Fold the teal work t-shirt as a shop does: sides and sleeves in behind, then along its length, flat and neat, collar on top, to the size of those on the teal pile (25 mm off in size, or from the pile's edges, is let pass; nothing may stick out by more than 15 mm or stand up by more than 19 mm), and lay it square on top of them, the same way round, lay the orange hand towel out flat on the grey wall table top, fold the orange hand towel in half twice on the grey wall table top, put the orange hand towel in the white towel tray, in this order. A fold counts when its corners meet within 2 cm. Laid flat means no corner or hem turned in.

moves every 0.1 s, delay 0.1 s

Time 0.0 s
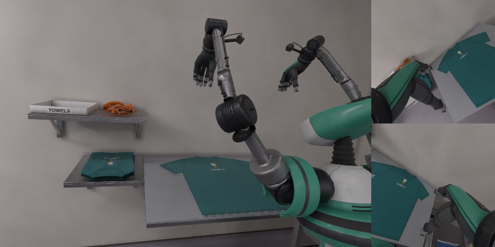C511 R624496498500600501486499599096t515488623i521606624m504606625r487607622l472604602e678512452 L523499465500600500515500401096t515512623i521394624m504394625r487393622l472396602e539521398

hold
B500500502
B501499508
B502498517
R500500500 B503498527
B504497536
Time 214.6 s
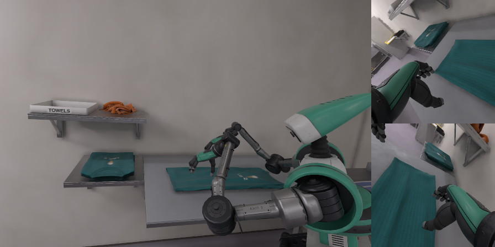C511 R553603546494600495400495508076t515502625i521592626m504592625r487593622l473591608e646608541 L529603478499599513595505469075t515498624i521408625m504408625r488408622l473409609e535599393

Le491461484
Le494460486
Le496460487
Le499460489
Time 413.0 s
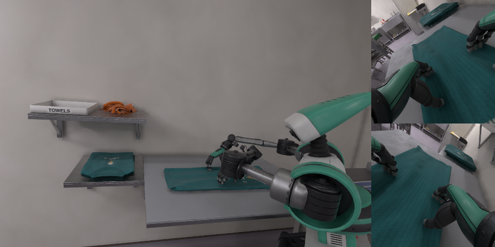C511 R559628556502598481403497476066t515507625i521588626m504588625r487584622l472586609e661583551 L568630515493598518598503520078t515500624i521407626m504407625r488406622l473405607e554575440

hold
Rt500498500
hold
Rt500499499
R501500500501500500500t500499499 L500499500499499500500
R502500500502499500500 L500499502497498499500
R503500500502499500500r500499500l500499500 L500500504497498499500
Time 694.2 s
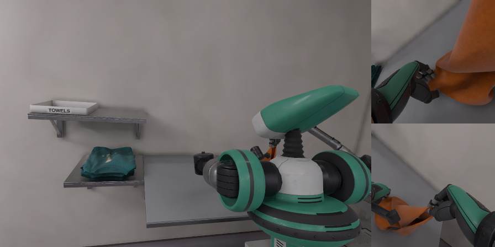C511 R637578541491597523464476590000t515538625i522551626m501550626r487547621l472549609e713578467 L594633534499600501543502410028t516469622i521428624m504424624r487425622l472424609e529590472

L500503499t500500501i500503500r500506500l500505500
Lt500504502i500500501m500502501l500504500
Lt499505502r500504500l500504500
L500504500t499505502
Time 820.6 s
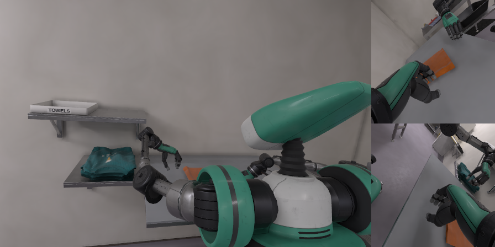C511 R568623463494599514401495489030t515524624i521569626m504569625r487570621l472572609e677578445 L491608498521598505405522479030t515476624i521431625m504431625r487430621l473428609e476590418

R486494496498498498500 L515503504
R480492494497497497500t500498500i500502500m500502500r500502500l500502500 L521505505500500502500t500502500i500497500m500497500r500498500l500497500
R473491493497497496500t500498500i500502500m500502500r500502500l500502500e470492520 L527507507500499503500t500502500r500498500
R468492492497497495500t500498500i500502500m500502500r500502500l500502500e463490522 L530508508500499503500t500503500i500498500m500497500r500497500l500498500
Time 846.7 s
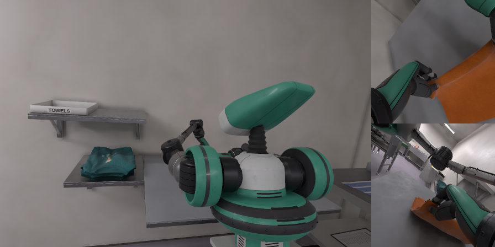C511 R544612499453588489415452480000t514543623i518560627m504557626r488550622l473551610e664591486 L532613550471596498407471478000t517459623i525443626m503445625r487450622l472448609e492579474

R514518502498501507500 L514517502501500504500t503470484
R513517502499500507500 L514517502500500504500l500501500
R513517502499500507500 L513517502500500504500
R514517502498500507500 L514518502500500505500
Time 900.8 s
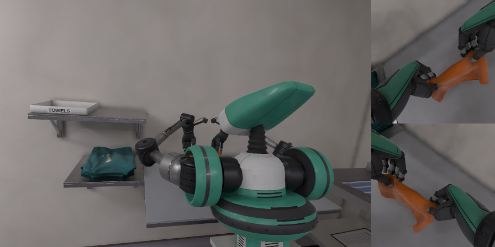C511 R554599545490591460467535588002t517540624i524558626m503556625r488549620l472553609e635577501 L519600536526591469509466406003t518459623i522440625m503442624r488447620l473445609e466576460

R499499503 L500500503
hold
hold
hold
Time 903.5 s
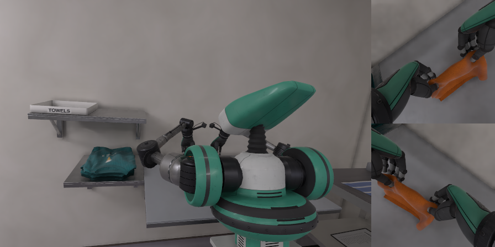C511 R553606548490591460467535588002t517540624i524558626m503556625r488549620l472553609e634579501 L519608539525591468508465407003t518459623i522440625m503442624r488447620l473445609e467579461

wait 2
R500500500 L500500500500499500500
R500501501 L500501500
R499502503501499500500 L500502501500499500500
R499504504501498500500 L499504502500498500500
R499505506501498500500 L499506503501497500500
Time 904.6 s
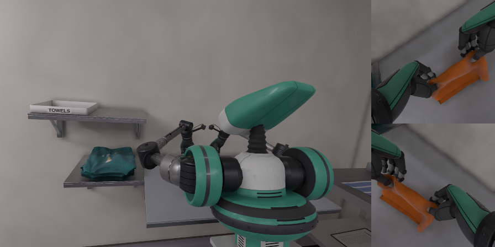C511 R552610552492592462464533587002t518540624i524558626m503556625r488549620l472553609e632580501 L518611541528592471513466407003t518459623i523440625m503442624r488447620l473445609e467581461

R498508509501498500500 L499507506501497500500
R498508509501498501500 L499508507501497500500
R498508509501498501500 L499508507501498500500
R498507509501498500500 L499508506501498501500
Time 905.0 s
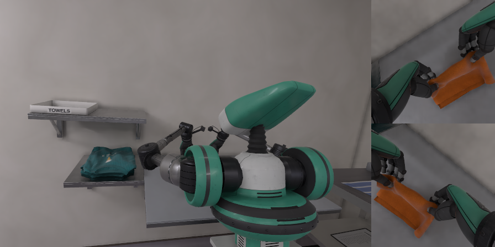C511 R551613556493592462461532586002t518540624i524558626m503556625r488549620l472553609e629581502 L518615544528592473517468407003t518459623i523440625m503442624r488447620l473445609e468582461

R498507509501498500500 L499508506501497501500
R498507509502498501500 L499508506501497500500
R498508508502498501500 L499508506501497500500
R498508508501498500500 L499508505501497500500
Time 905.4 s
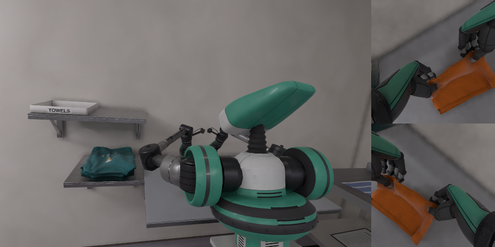C511 R550616560493593463459531586002t518540624i524558626m503556625r488549620l472553609e626582502 L517618547529593475520469407003t517459623i523440625m503442624r488447620l473445609e469583462

R498508508501498500500 L499508505501498500500
R498507507501498500500 L499507504501498500500
R499506505 L499505503
R499504503501499501500 L500503502501499501500
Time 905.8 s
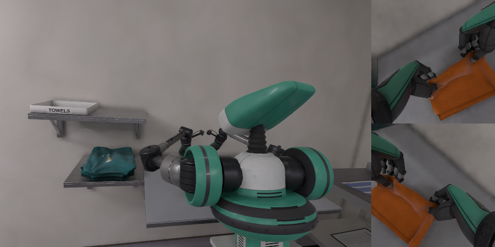C511 R549619563494593464456530585002t518540624i524558626m503556625r488549620l472553609e624582502 L517621549529593477523470408003t517459623i523440625m503442624r488447620l473445609e470585462

R500502502 L500502502
Le499497500
hold
hold
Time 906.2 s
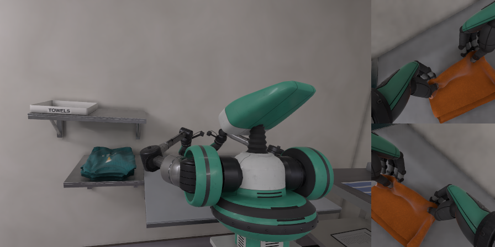C511 R549621564494593465455529585002t518540624i524558626m503556625r488549620l472553609e623583502 L517623550529593478524471407003t517459623i523440625m503442624r488447620l473445609e470585463

L500499499
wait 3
R500499499 L500499499
R500498497 L500497498
R501495495500501500500 L501495496
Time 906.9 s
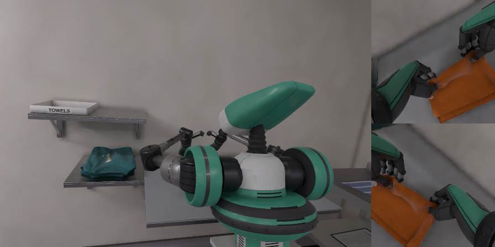C511 R549621564493593465455528585002t518540624i524558626m503556625r488549620l472553609e623583502 L517623550529593478525471407003t517459623i523440625m503442624r488447620l473445609e470584462

R501493493 L501493495501501500500
R502491491500502500500 L501491493501502500500
R502490489500502500500e511495499 L501490492501503500500
R502489489500502500500 L501489492
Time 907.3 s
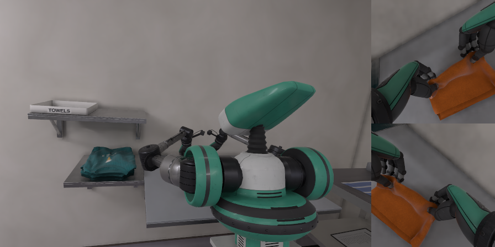C511 R549618562493594465456528585002t518540624i524558626m503556625r488549620l472553609e626583502 L517620548528594479523472407003t517459623i523440625m503442625r488447620l473445609e468584461

R502489489501502500500 L501488492501502500500
R502490489501503500500 L501489491501502501500
R502489489502503500500 L501489492501502501500
R502489489502502501500 L502489492502502501500
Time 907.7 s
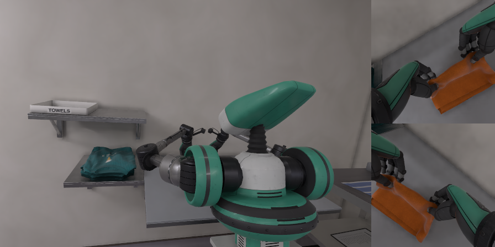C511 R550614557492594467459527587002t518540624i524558626m503556625r488549620l472553609e631582501 L517616545527594479521473406003t517458623i523440625m503442625r488447620l473445609e466582460

R502489490503502501500 L501489492503501500500
R502490490503502501500 L501489492504501501500
R501489490504502501500 L501489492504501501500
R502490490504502501500 L501490492504501501500
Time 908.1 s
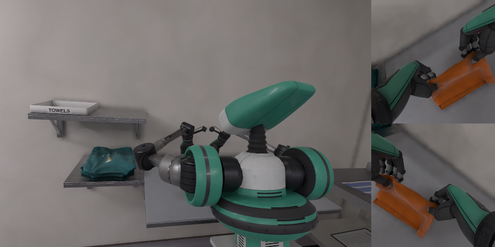C511 R551610553489595471462523590002t518540624i524558626m503556625r488549620l472553609e635581501 L518612542526595483519477405003t518458623i523440625m503442625r488447620l473445609e464581458

R502490491504502502500 L501490492504501501500
R502490491503502501500 L501490492504501501500
R501490491503502501500 L501490492504500501500
R501491492503502501500 L501492494503500500500
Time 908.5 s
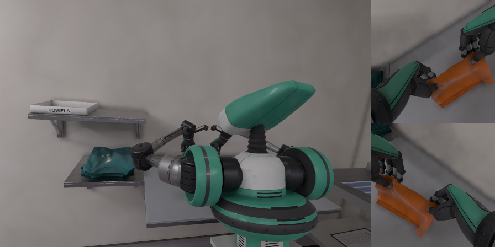C511 R552606550486596477464517592002t518541624i524558626m503556625r488549620l472553609e639581500 L518608539524596488518483403002t518458623i523440625m503442625r488447620l473445609e461581455

R501493494503501501500 L501493495503500500500
R501495496 L500495497
R500497497502500500500 L500497498501500501500
hold
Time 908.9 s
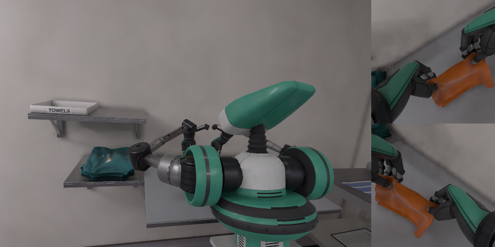C511 R552604547485597481466513593002t518541624i524558626m503557625r488549620l472553609e642580499 L519605537523597492519487403002t518458623i523440625m503442625r488447620l473445609e460580454

hold
hold
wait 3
R500500500 L500501499501500500500
R501502500500500501500 L500502498
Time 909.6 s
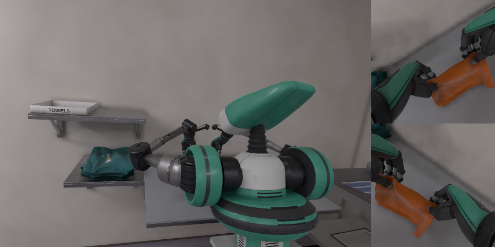C511 R552603547485597482466512593002t518541624i524558626m503557625r488549620l472553609e642580499 L519605537523597492519488403002t518458623i523440625m503442625r488447620l473445609e460580454

R501504500501500501500 L500504498501500500500
R501506500 L501505499501499500500
R500507501 L501507500501499500500
R500507501 L500507500
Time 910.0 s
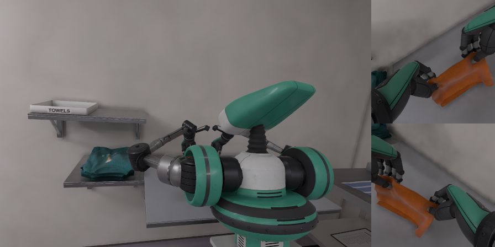C511 R552605547484597483466511593002t518541624i524558626m503557625r488549620l472553609e643581499 L519607536523597493519489402002t518458623i523440625m503442625r488447620l473445609e459581453

R500505501 L499506500
R500503501500499501500 L500503500500499500500
R500501501 L500501500
hold
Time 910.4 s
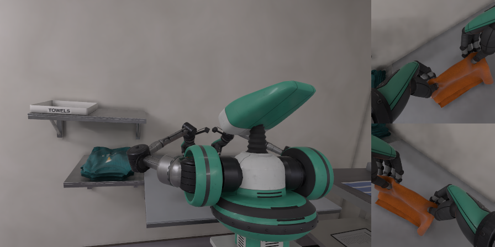C511 R552607548484597482465511593002t518541624i524558626m503557625r488549620l472553609e643582498 L519609536523597494520489403002t518458623i523440625m503442625r488447620l473445609e459582453

hold
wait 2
R500498499 L500498499
R500496499500500499500 L501496499
R500495499501499499500 L501495498500499500500
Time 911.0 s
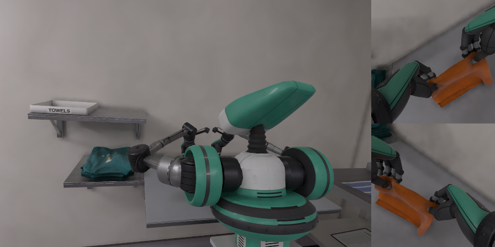C511 R552607548484597482465511593002t518541624i524558626m503557625r488549620l472553609e643582498 L519609536523597494520489403002t518458623i523440625m503442625r488447620l473445609e459582453

R500495499 L501495497500498500500
R501496498500498500500 L501496496
R501497497500498500500 L502497496500498500500
R502498497500497500500 L503498495500498500500e498496499
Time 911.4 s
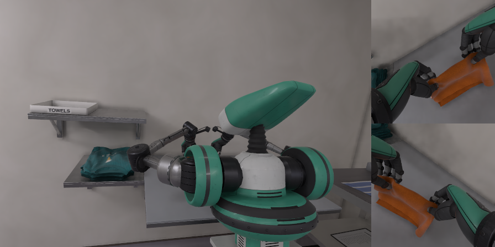C511 R552606548485597483464511592002t518541624i524558626m503557625r488549620l472553609e643582499 L519608535523597494522489403002t518458623i523440625m503441625r488447620l473445609e459581453

R502500498e504497499 L503500496
R502502499 L502502498500499500500
R501504500500499500500 L501504499500499500500
R501506500 L501505499
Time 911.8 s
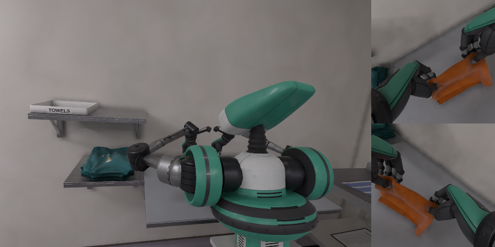C511 R553606547485597482461511591002t518541624i524558626m503557625r488549620l472553609e644581498 L520608534523597495524489404002t518458623i523440625m503441625r488447620l473445609e459580452

R500505500 L500505499
R500503500 L500503500
L500501500
hold
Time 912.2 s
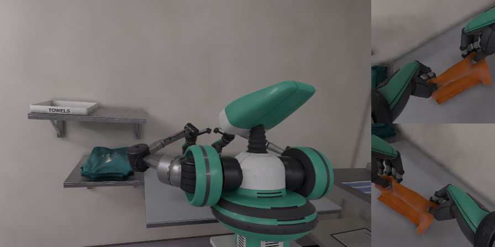C511 R553608547485597482460511591002t518541624i524558626m503557625r488549620l472553609e645582498 L520610534523597495525489404002t517458623i523440625m503441625r488447620l473445609e458581452

hold
R500498500 L500498500
R500496500 L500497499500499500500
R500493500501500501500 L500494499501499500500
R501492500 L500492499
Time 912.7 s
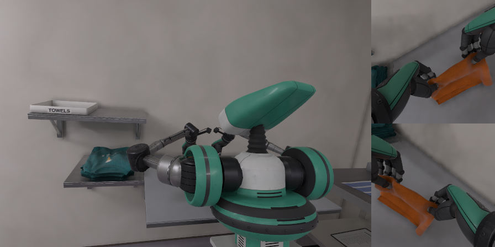C511 R553607547485597482460511591002t518541624i524558626m503557625r488549620l472553609e644582498 L520609534523597495525489404002t517458623i523440625m503441625r488447620l473445609e459581452

R501491500502500501500 L500491499501499501500
R500491499 L501492499501499501500
R500493497502500500500 L501493498502499501500
R501494496 L501494496502500500500
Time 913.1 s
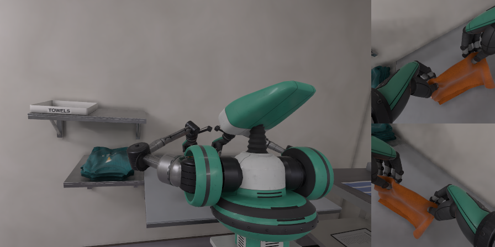C511 R553604547484597484460508591002t518541624i524558626m503557625r488549620l472553609e645581498 L520606534522597497526491404002t517458623i523440625m503441625r488447620l473445609e459580453

R501496496501501500500 L500495495
R501497496501501501500 L500497496501500500500
hold
hold
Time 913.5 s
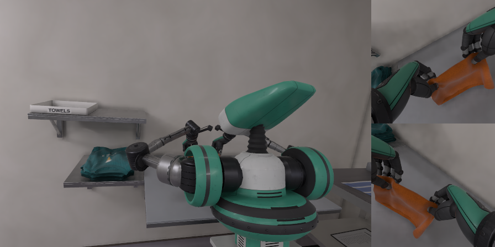C511 R554602546483598486461506592002t518541624i524558626m503557626r488549620l472553609e646580498 L520604532522598499526493404002t517458623i523440625m503441625r488447620l473445609e458580452

R500499500
hold
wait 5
R500501500 L501500500
R500502500 L501501500
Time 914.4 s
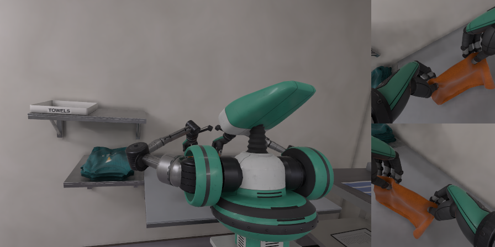C511 R554602546483598486461506592002t518541624i524558626m503557626r488549620l472553609e646580498 L521604532522598499526493404002t517458623i523440625m503441625r488447620l473445609e458580452

R500504499500499500500 L500503500
R500505499 L500505500
R500506499 L500507500
R500507500 L500507500
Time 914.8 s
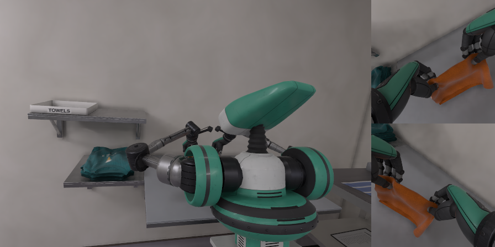C511 R554604545483598486460507592002t518541624i524558626m503557626r488549620l472553609e646581497 L521606533522598499526493404002t517458623i523440625m503441625r488447620l473445609e458580452

R500507500 L500507500
R500506501 L500506500
R500504500 L500505500
R500503500
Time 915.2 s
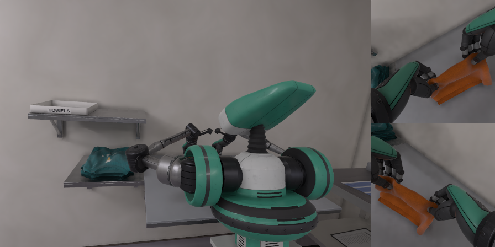C511 R554607546483598486460506592002t518541624i524558626m503557626r488549620l472553609e647582497 L521609533522598499526493404002t517458623i523440625m503441625r488447620l473445609e458582451

L500501500
hold
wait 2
R500500500499500500500
R500501501499500499500 L500500501499501500500
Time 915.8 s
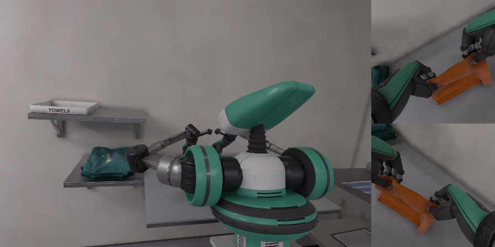C511 R553608546483598486460507592002t518541624i524558626m503557626r488549620l472553609e647583497 L521610533522598499526493404002t517458623i523440625m503441625r488447620l473445609e458582451

R499502504498499499500 L499501503498501500500
R499502506497499499500 L499502505497500499500
R498503508496499499500 L498503506496500499500
R498504508496498498500 L498504508496500499500
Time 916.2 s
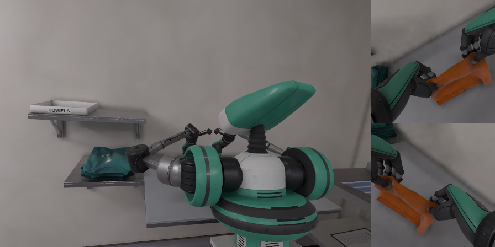C511 R553608547485597483460510591002t518541624i524558626m503557625r488549620l472553609e645583498 L520610534522597496526491404002t517458623i523440625m503441625r488447620l473445609e458582452

R498505510496498498500 L498505508496500499500
R497505510496498499500 L499506508496499498500
R498506511496498499500 L498506508496499498500
R498506510496497498500 L498506509496499499500
